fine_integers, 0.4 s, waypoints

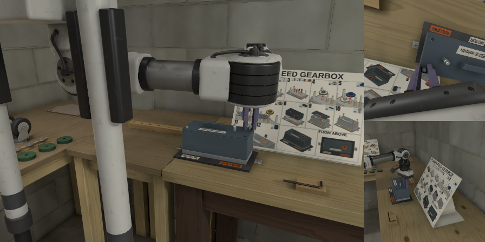R 624 -295 108, 1 1 -100, -46 89 0, 17. Base. Camera -237 -459 399, 86 41 -31, 42 -91 -1
62413,-29538,10833,-7460,30407,47,1693,0,0,0

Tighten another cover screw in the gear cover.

62440,-29549,10918,-19873,24252,6,1693,9,0,0
